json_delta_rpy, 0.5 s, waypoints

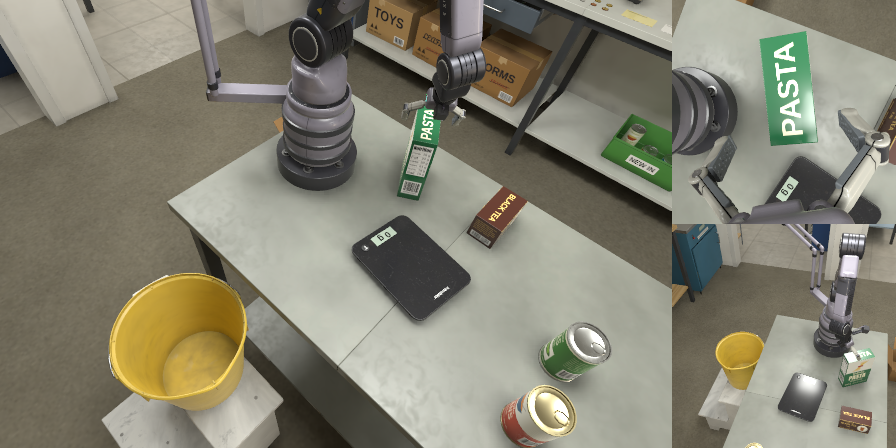R 99 227 1076, -46 5 -89, 13 99 -1, 92. Camera 768 -26 1609, -60 7 -80, 4 100 6

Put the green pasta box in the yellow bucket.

{"arm": {"position": {"x": -17.8, "y": 9.5, "z": -22.5}, "rotation": {"roll": 0.3, "pitch": 0.9, "yaw": -2.4}}}
